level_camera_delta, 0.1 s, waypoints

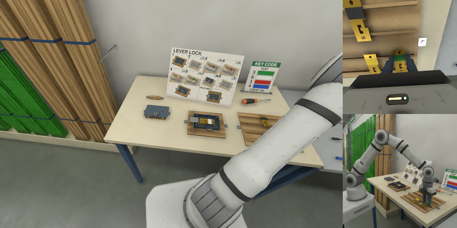R 597 600 389, 1 100 0, 99 -1 -11, 33. Base. Camera 1506, 0 75 66, 100 0 0

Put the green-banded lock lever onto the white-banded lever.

R500490500500500500468 B501500500
